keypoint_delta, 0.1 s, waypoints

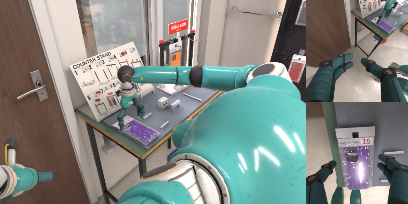R -118 650 829, 0 100 1, 65 -1 76, 101, tips 0 -60 146, 12 59 147, -12 58 147. L -304 468 378, -5 74 67, 100 0 8, 18, tips 0 18 145, 12 -17 147, -12 -16 147. Base. Camera 713, -2 55 83, 100 3 0

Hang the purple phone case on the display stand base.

R500528499499501500498501501t500500500i500501500m500501500 L499500501497499498506500500t500500500i500501500m500500500 B500500500
